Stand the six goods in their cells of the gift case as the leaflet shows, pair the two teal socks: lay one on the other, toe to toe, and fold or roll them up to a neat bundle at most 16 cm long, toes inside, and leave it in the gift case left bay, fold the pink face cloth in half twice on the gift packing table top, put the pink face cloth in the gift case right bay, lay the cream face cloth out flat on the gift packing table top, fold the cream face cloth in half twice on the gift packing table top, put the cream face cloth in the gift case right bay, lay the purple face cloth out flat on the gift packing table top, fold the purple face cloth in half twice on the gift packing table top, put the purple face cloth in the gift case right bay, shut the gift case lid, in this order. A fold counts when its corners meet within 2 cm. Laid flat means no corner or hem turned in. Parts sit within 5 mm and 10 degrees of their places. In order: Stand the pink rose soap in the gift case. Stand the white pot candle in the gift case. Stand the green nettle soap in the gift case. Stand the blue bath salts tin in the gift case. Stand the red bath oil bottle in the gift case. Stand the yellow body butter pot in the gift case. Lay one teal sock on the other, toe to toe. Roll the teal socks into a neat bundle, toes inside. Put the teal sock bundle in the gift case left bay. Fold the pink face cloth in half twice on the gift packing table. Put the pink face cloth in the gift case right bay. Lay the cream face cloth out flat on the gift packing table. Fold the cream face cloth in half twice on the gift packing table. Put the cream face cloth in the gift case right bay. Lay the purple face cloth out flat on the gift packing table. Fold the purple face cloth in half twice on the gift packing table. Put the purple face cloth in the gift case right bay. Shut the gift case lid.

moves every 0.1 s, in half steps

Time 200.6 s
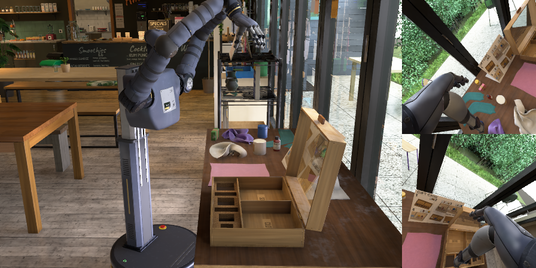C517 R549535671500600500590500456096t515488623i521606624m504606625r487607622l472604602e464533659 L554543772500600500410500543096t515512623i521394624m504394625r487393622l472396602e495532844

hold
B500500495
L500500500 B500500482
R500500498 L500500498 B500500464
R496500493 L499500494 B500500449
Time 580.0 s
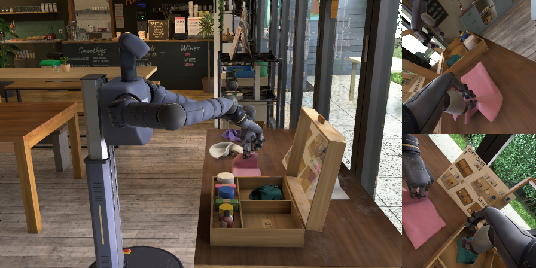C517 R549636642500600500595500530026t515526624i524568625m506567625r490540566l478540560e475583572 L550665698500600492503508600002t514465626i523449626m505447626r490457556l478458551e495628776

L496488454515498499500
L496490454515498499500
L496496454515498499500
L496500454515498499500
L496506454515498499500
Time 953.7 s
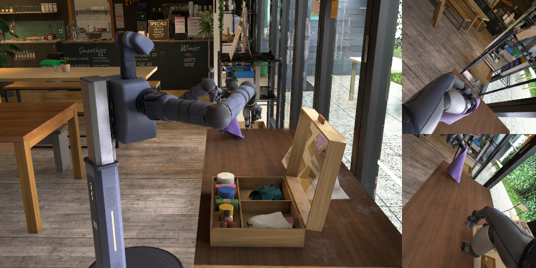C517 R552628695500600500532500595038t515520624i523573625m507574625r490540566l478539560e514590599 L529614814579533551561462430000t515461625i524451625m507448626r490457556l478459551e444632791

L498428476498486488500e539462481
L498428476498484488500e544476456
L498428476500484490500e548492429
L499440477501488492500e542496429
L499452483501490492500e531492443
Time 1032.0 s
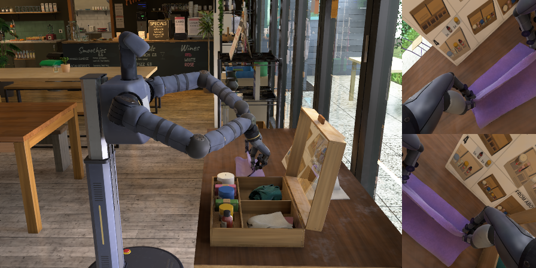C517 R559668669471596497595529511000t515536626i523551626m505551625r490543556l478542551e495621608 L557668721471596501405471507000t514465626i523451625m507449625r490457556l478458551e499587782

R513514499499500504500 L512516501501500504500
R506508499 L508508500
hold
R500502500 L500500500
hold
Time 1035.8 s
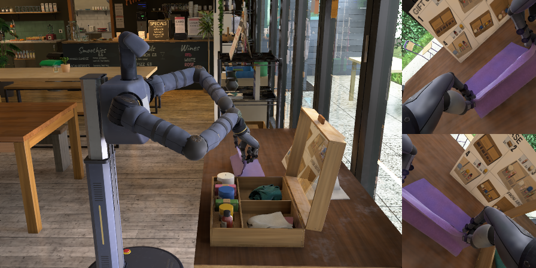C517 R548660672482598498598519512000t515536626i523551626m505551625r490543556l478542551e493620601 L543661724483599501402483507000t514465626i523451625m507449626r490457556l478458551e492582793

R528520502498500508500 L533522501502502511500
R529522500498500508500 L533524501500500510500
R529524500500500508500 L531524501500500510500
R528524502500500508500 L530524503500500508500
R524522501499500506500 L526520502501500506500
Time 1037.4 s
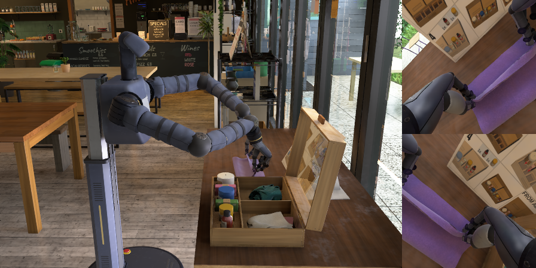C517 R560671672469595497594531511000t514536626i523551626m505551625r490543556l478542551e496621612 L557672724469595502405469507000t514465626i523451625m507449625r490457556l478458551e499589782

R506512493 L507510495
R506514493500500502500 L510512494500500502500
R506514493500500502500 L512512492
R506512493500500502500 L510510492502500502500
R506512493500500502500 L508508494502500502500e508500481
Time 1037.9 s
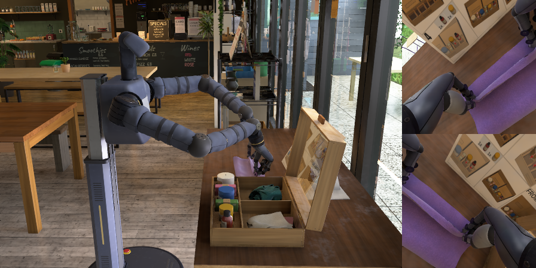C517 R561674671468595496594533511000t514536626i523551626m505551625r490543556l478542551e496622613 L559674722467594502406467507000t514465626i523451625m507449625r490457556l478458551e501592779

R506510493 L507508495
R503506495500500502500 L504506499
L502504498500500502500
R500500498
hold
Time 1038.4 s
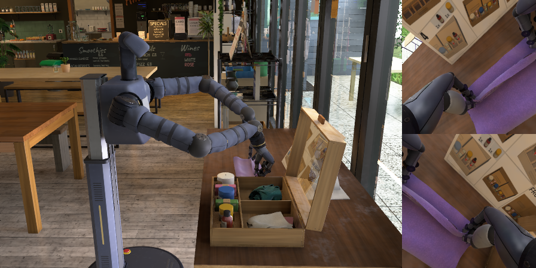C517 R562676670466594496593534511000t514536626i523551626m505551625r490543556l478542551e496622613 L560676721465594502406465507000t514465626i523451625m507449625r490457556l478458551e502592776

hold
hold
R502500498501500496500m501491495 L502500498499500496500
R503500497502500492500t502518493i499494497m501497497r500499502l500499501 L503500497500500492500t503482493i499504498m499504497r500501502l500501501
R505500497502500492500t501503497i501506500m501508499r500499503l501498505 L505500497500500492500t502497497i501490501m499493499r500502506l501501503
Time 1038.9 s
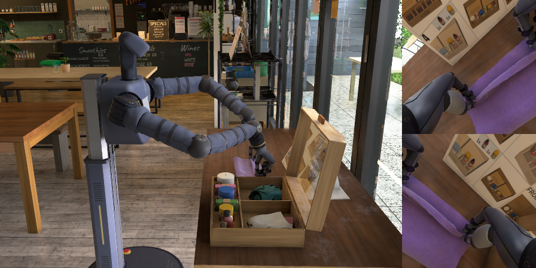C517 R563676669470595497595531511001t515535626i523551626m507552625r490542557l478542551e496623612 L561676720469595502405469507000t513465625i523451625m507448625r490458557l478459551e502592777

R506500499500500492500t500492498i501514500m500515500r500498508 L507500497500500492500t502508499i501483501m499485500l501503506
R508502500500498490500t500490499i500516499m500515501r500499505 L506502499500500490500t502510499i500483500m500484500r500501508l501502507
R508502502502498490500t500488500i500515499m500511501 L506500499498500489500t500512500i500484499m500488500
R508500500502500490500t500495500i500506499m500504500r500500502l500500502 L508498500498500491500t500505500i500495499m500496500r500501503
R508498500502500492500t500499500i500501500r500499503 L510500500500500492500r500500501l500500501
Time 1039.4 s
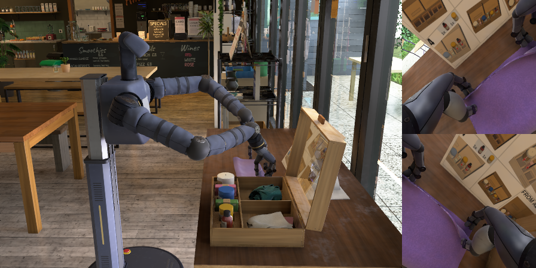C517 R565676669478597498597522512028t515526624i524569625m506568625r490540563l478540557e495624610 L564676720477597501403477507029t515475624i524431625m506431625r490460565l479461559e501592778

R508498502500500492500r500500502 L508500500500500492500l500500501
R508500502499500494500r500500502l500500502 L506500499499500494500t500499500
R506500501 L506500499
L506500499
R502498500l501499501
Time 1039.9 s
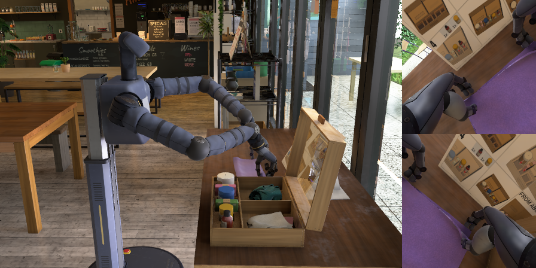C517 R567676669481598497597519512027t515526624i524567625m506568625r490540566l478540559e495624610 L566676720481598501402481507027t515474624i524432625m506432625r490460566l479461560e501592778

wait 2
R500500500
R500498500
R500494500 L500494500
R500486500 L500484500
R500474500e503484495 L500474500
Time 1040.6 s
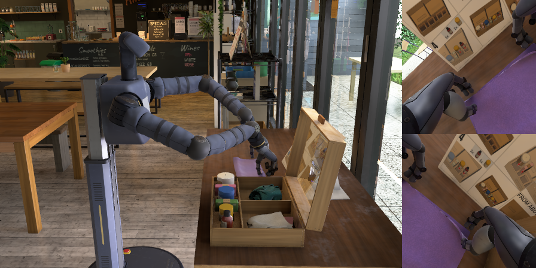C517 R567674669481598498597519512027t515526624i524567625m506568625r490540566l479539560e495624610 L566674720481598501402481507027t515474624i524432625m506432625r490460566l479461560e501592778

R498466500e506478493 L500468502
R498466500 L500464502
R500468500 L498468500
R500476500 L498476498
R500486500 L500484498
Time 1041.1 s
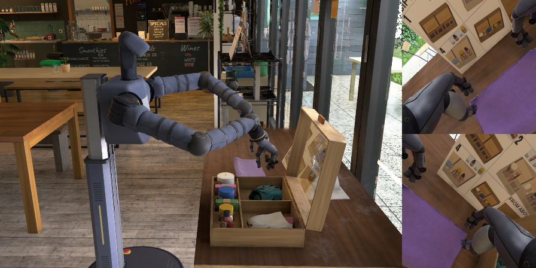C517 R567666669481598497597519512027t515526624i524567625m506568625r490540566l479539560e496619609 L566666720481598501402481507027t515474624i524432625m506432625r490460566l479461560e500588780

R500492500 L500492500
hold
R500500500
hold
R498500498t500498500i500502500m500501500 L500500500500502500500t500505500i500495500m500495500
R493490494500498498500 L500500500500506498500t500514500i500487500m500487500
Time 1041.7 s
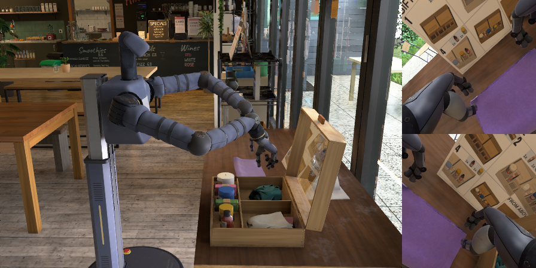C517 R567665669481598497597519512028t515525624i524568625m506568625r490540566l479539560e496619609 L566666720481598501402481508031t515476624i524430625m506430625r490460566l479461560e500587780

R488478491501496496500 L498500502498510498500t500514500i500486500m500486500
R479462483501494496500 L494500501497516497500e493498515
R470450477501490494500 L491500502497522497500
R463438471502486492500 L489500502497528495500i500499500
R458432468502484492500 L487500501495530495500
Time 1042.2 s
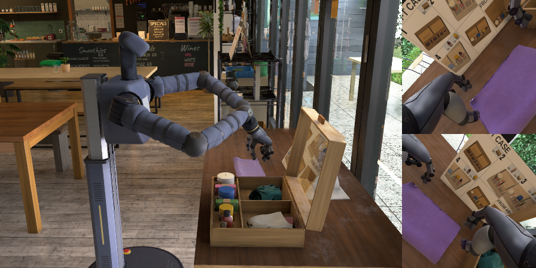C517 R561655664487599497597513520030t515524624i524569625m506569625r490540566l479539560e493616598 L564666721484599502404484525056t515488624i524418625m506418625r490460566l479461560e498588784

R458434458501484494500 L489500504493532494500
R459442446503482495500 L489500504493534494500
R464456432504478493500 L489500504495534495500
R466470421504476493500e444484422 L489500504495534495500e489506522
R467476417503476495500 L489500502493534494500
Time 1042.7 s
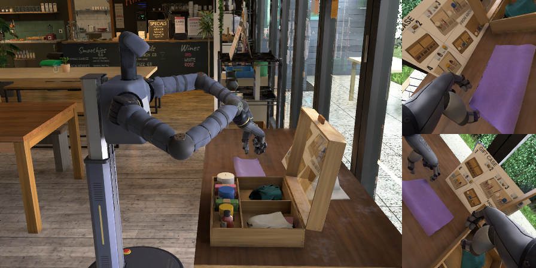C517 R550640646495600498591505540030t515524624i524569625m506569625r490540566l479539560e482612579 L561666722490600501418491557056t515489624i524418625m506417625r490460566l479461560e495590790

R469476419503476495500 L489500502493532494500
R473480430503480495500 L488502506495532495500
R480484444503484495500 L488502506495534495500
R486488460503488497500 L491500504495534495500
R491494475 L491500504495534497500
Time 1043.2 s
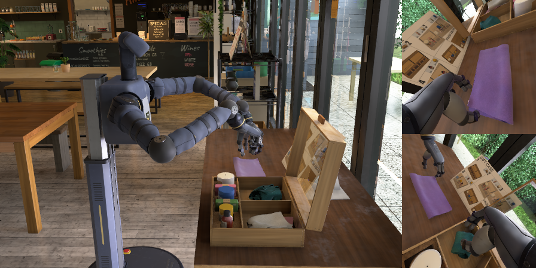C517 R544636631500600500584500554030t515524624i524569625m506569625r490540566l479539560e467609566 L558666722495600498439498579056t515489624i524418625m506417625r490460566l479461560e492596795

R496496489500498500500 L489500504493534496500
L488502506493534494500
R500500500 L488502506495534495500
L489502504495534495500e498516500
L489502502495534495500
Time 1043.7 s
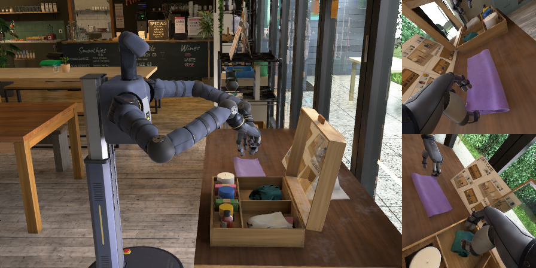C517 R544636630500600500584500554030t515524624i524569625m506569625r490540566l479539560e466609565 L556667723498600494465505593056t515489624i524418625m506417625r490460566l479461560e490602797

L489500502495534495500
L489502504495534495500
L490504506495532495500
L493518505497524497500
L496532501498514498500
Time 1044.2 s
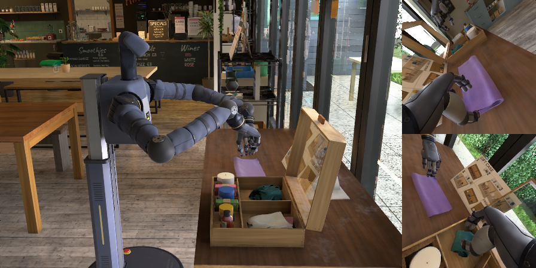C517 R544636630500600500584500554030t515524624i524569625m506569625r490540566l479539560e466609565 L553669724500599490494510599056t515489624i524418625m506417625r490460566l479461560e490608795

L498534500498506500500
L498524500
L500512500500500500500
hold
hold
hold
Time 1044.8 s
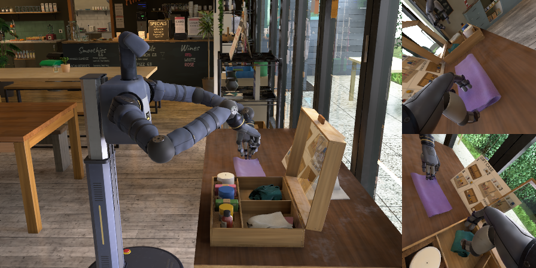C517 R544636630500600500584500554030t515524624i524569625m506569625r490540566l479539560e466609565 L553674724500599489496511599056t515489624i524418625m506417625r490460566l479461560e490611793

L500504502
L500508502
L500514502
L500518500e503500497
L500520500e503504495
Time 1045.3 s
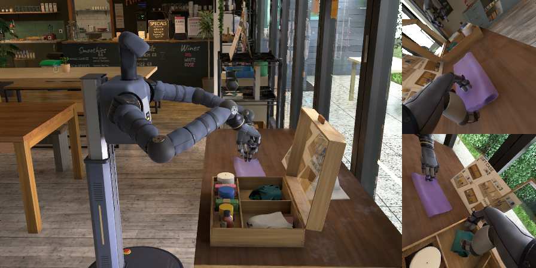C517 R544636630500600500584500554030t515524624i524569625m506569625r490540566l479539560e466609565 L553677724500599489496511599056t515489624i524418625m506417625r490460566l479461560e490612793

L502516500e501506496
L500514500
L500508500
L500504500
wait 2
L498502498t500494500i500505500m500505500
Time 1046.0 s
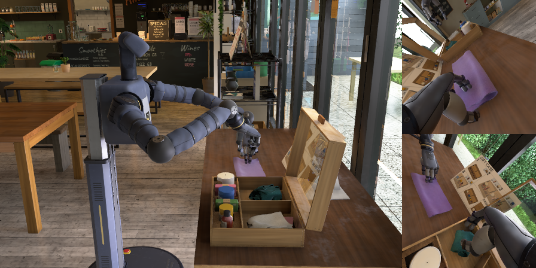C517 R544636630500600500584500554030t515524624i524569625m506569625r490540566l479539560e466609565 L553679724500599489496511599056t515488624i524418625m506418625r490460566l479461560e491613792

L499502496498500500500
L499502494496500499500i500505500
L499502494t500496500i500505500m500505500
L499502494496500501500t500496500i500505500m500505500
L501502494i500505500
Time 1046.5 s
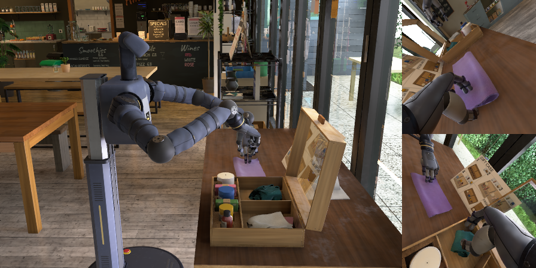C517 R544636630500600500584500554030t515524624i524569625m506569625r490540566l479539560e466609565 L553679723500599487496513599043t515483624i524425625m506425625r490460566l479461560e491614792

L501502494496500499500t500496500i500505500m500505500
L499502494496500499500i500505500m500505500
L499502496496500499500t500496500i500505500
L499502494494500499500t500496500i500505500m500505500
L501502494494500501500t500496500i500505500m500505500
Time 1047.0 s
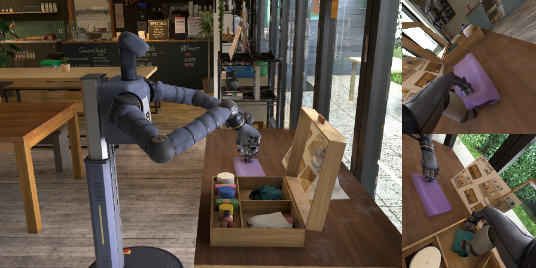C517 R544636630500600500584500554030t515524624i524569625m506569625r490540566l479539560e466609565 L553679721501599483496517599033t515480624i524432625m506431625r490460566l479461560e490615792

L501502494494500501500t500495500i500505500m500505500
L499502494494500501500i500505500m500505500
L499502496494500499500t500495500i500505500m500505500
L501502496492500498500t500495500i500505500m500505500
L501502496490500500500t500495500i500505500m500505500
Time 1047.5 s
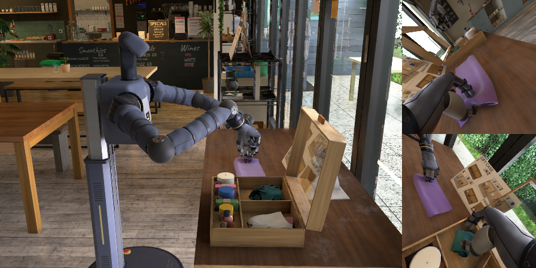C517 R544636630500600500584500554030t515524624i524569625m506569625r490540566l479539560e466609565 L553679720501598479496521598022t515475624i524439626m506438625r490460566l479461560e490617792

L499502496488500499500t500495500i500506500m500505500
L499502496488500499500t500495500i500506500m500505500
L500502498t500494500i500506500m500506500
Lt500493499i499507499m500506499
Lt500492500i499508499m500507499
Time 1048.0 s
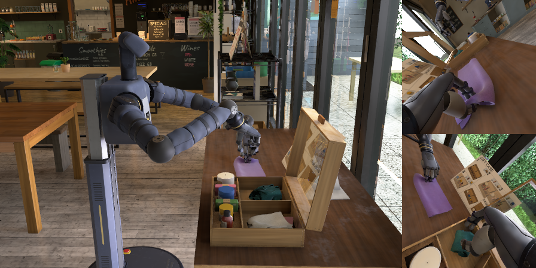C517 R544636630500600500584500554030t515524624i524569625m506569625r490540566l479539560e466609565 L554679719501596471496529596012t515472625i525445627m506443627r490460566l479461560e489619792

Lt500497499i499508498m500508499
hold
Li499503499
Lt501485497i498506498m499505496l500500499
Lt502477494i497509496m499508494r500500497l501500497
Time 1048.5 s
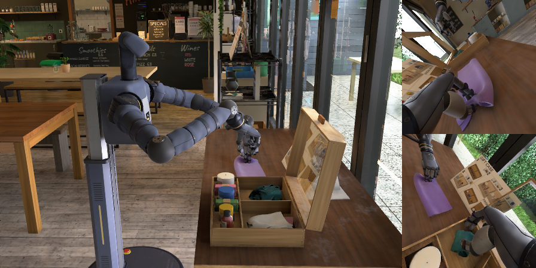C517 R544636630500600500584500554030t515524624i524569625m506569625r490540566l479539560e466609565 L554679718501596471496529596010t515473625i525448626m507448627r490460566l478461560e489619792

Lt502472491i496512495m499511493
L500500498502500500500r500500497
L499494496504500501500r500500497l501499497
L500488492506500501500
L501482488508500500500r500500497
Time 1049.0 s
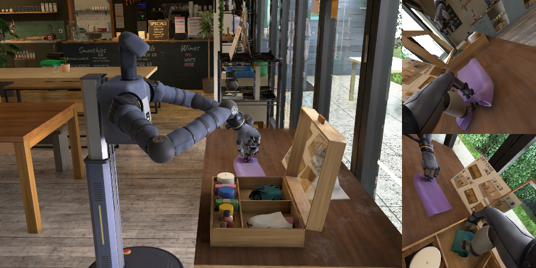C517 R544636630500600500584500554030t515524624i524569625m506569625r490540566l479539560e466609565 L553678718501596473496527596006t515469625i525448626m508448625r490460561l479460555e489618791

L502476484510500500500r500500497l500500498
L502474482512500501500l500500498
L500476484510500500500r500499497l500500498
L501480488508500500500l500499498
L500488492506500499500e510482494
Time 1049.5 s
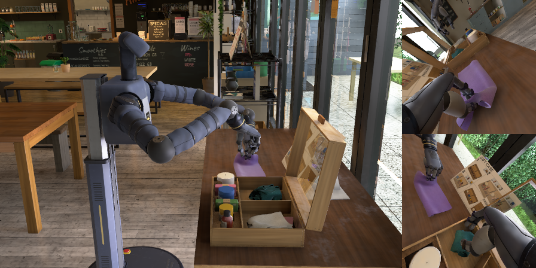C517 R544636630500600500584500554030t515524624i524569625m506569625r490540566l479539560e466609565 L554672714501598482496518598006t515469625i525449626m508448625r490459557l479460552e492612790

L499492494r499499499e507486495
L500496498502500500500l500499499
L500498500r500499499
Lr500499499
hold
L500498500
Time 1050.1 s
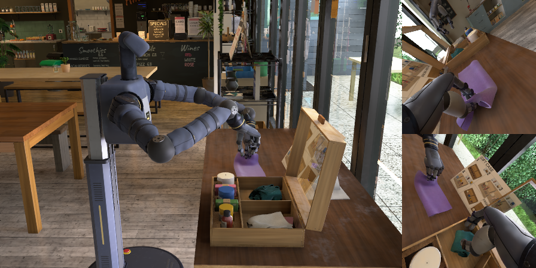C517 R544636630500600500584500554030t515524624i524569625m506569625r490540566l479539560e466609565 L554671713500599484496516599006t515469625i525449626m508449625r490458556l478458551e493610789

L499494494502500500500r500499500
L501490488506500499500
L500484480510500500500
L500478473512500501500
L502474466514500501500
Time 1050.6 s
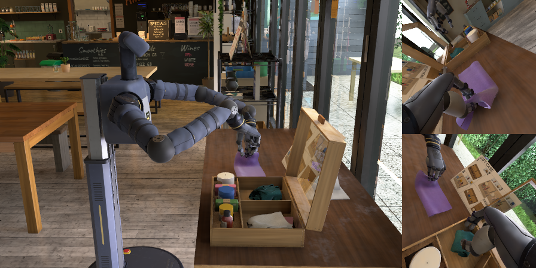C517 R544636630500600500584500554030t515524624i524569625m506569625r490540566l479539560e466609565 L554667709500600491496509599006t515470625i525449626m508449625r490457556l478458551e496607786

L503476460518500500500
L504482454518500500500t502474491
L503486451518500500500e531466445
L503492451518500500500
L503494451518500500500
